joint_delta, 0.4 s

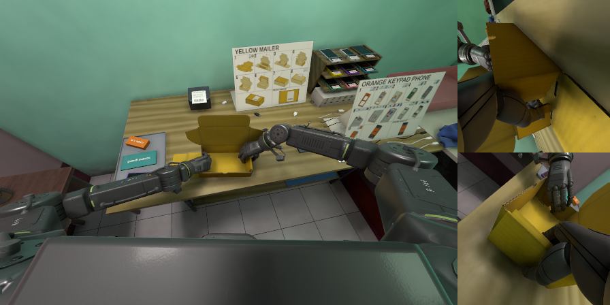R joints 62 41 -90 91 101 -45 -58, 459 -79 18, 1 4 -100, -6 100 4, 16, tips 12 26 104, 18 55 105, 3 55 104, -11 54 102, -23 55 92. L joints 29 53 -74 118 -7 -30 -8, 456 116 26, 79 9 -60, -7 100 6, 0, tips 13 -32 105, 17 -42 105, 3 -42 105, -9 -40 102, -23 -39 91. Torso joints 751. Base. Head 1 57. Camera 123 2 608, 54 1 -84, 1 -100 0

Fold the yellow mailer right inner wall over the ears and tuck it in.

R499501501499501500497484t501508497i500499499m500500500r500500500l500500500 L500497500499500494500500t502472486i498523488m500501500r500503498l499500500 B500500500 E499500
